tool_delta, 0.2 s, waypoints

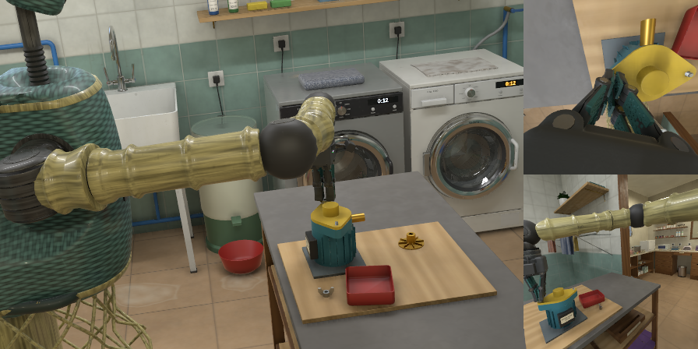R 95 761 1798, 0 100 0, -27 0 -96, 3. Camera 934, -3 36 93, 100 9 0

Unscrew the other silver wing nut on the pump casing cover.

R501499499500500449497
